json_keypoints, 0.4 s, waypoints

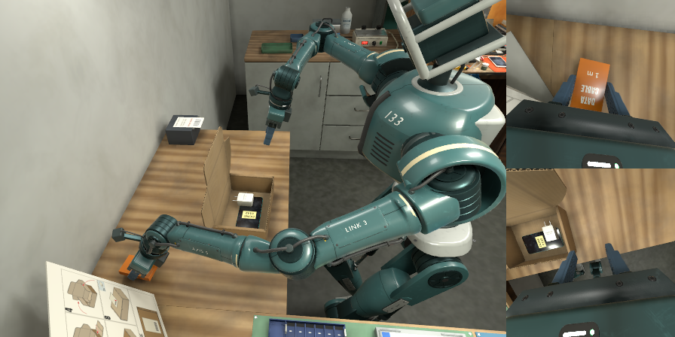R 406 -197 185, 26 -2 -96, -6 -100 0, 53. L 732 221 47, 54 -9 -84, -18 -98 0, 53. Base. Camera 357 690 798, 9 -76 -65, -100 -9 -4
{"right": {"points": [374.6, -194.8, 300.9, 408.2, -160.4, 185.1, 404.2, -233.3, 185.3]}, "left": {"points": [667.2, 232.1, 147.3, 725.4, 184.7, 46.8, 738.5, 256.7, 47.1]}, "base": [0.0, 0.0, 0.000]}

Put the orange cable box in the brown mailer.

{"right": {"points": [374.3, -193.8, 300.4, 408.5, -159.5, 184.7, 404.3, -232.4, 184.9]}, "left": {"points": [635.0, 238.5, 213.2, 694.0, 196.6, 112.4, 704.8, 259.0, 112.7]}, "base": [0.5, 0.3, 0.000]}
